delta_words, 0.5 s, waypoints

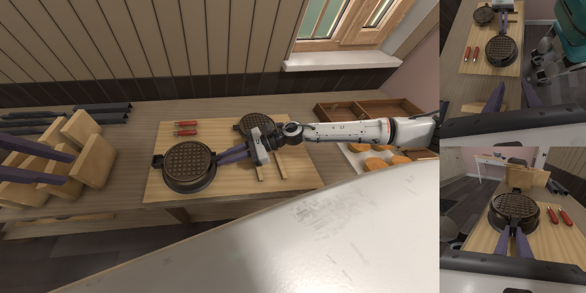R 6 477 286, -87 50 -7, -8 1 100, 19. L -349 292 151, 48 86 14, 29 0 -96, 45. Base. Head -19 54. Camera 534, 0 81 59, 100 0 0

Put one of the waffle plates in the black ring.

R down 1 tipaway 0 open 21 L right 0 B500500500
